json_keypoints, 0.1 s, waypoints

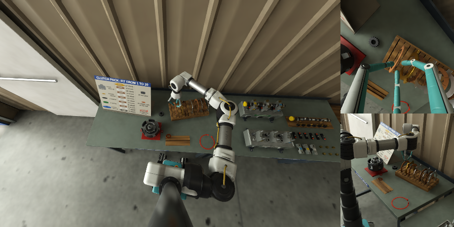R 575 67 161, 0 -1 -100, 36 -93 0, 26, tips 0 -17 200, 19 11 200, -16 9 200. Base. Camera 41 8 1115, 41 9 -91, 20 -98 0
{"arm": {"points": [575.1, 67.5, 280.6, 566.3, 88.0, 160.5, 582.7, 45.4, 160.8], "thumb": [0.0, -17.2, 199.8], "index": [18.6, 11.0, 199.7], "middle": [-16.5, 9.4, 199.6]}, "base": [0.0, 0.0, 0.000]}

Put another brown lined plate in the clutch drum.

{"arm": {"points": [575.2, 67.7, 243.6, 567.8, 84.3, 123.5, 581.4, 49.9, 123.6], "thumb": [0.0, -13.2, 199.8], "index": [13.6, 8.0, 199.7], "middle": [-13.6, 7.4, 199.5]}, "base": [0.2, 0.3, 0.000]}
